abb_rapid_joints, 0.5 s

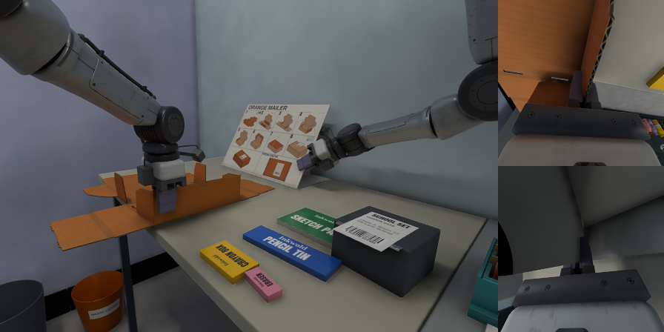R joints -19 6 14 90 66 -33 -34, 377 -313 73, 80 26 -54, -5 -86 -50, 3. L joints 41 28 -91 81 47 -61 -25, 409 142 49, 1 -1 -100, -100 0 -1, 3. Torso joints 576. Base. Camera -85 368 260, 70 -67 -23, -69 -72 1
T_ROB_R: MoveAbsJ [-19.1,5.7,13.5,89.8,66.5,-32.8,-34.0], vmax, fine, tool0;
T_ROB_R: g_MoveTo 2.9;
T_ROB_L: MoveAbsJ [41.1,28.1,-91.3,80.8,47.1,-61.1,-25.4], vmax, fine, tool0;
T_ROB_L: g_MoveTo 2.6;
Set_torso [576.2];
Set_base [0.0,0.0,0.0];

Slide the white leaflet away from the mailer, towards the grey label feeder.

T_ROB_R: MoveAbsJ [-32.2,4.2,15.0,96.6,79.2,-31.2,-47.1], vmax, fine, tool0;
T_ROB_R: g_MoveTo 0.0;
T_ROB_L: MoveAbsJ [41.2,27.9,-91.4,80.6,47.2,-61.7,-25.4], vmax, fine, tool0;
T_ROB_L: g_MoveTo 0.0;
